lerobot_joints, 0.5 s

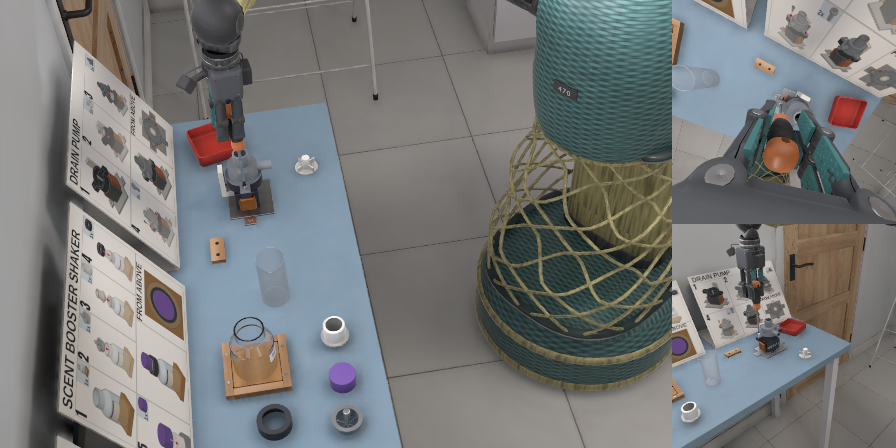R joints 133 34 49 79 -58 -85 -123, 850 -277 252, 4 -6 -100, -44 -90 3, 31. Torso joints 486. Camera 1584 916 1433, -43 -53 -73, -73 68 -6
{"j1.pos": 132.8, "j2.pos": 33.7, "j3.pos": 49.5, "j4.pos": 79.1, "j5.pos": -57.6, "j6.pos": -85.2, "j7.pos": -122.8, "grip.pos": 28, "t1.pos": 485.8}

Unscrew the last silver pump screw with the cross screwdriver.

{"j1.pos": 129.8, "j2.pos": 36.4, "j3.pos": 55.4, "j4.pos": 79.8, "j5.pos": -60.2, "j6.pos": -85.6, "j7.pos": -159.2, "grip.pos": 0, "t1.pos": 485.4}
